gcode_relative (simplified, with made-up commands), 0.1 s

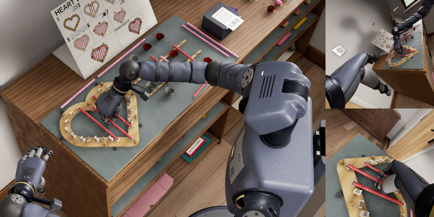R 539 -271 28, 0 0 -100, 61 79 0, 1, tips 15 35 124, 16 57 126, 7 45 63, -10 43 56, -22 41 51. L 660 70 247, -2 -40 -91, -5 91 -40, 96, tips 15 12 123, 21 -106 124, 4 -106 125, -13 -107 122, -28 -104 102. Camera 296 711 1621, 3 -56 -83, -99 -14 5

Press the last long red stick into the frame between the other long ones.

T1 G91 G1 X0.0 Y0.0 Z0.0 A0.0 B0.0 C0.0 S5.6
T1 M100 (index) 0.0 1.0 0.1
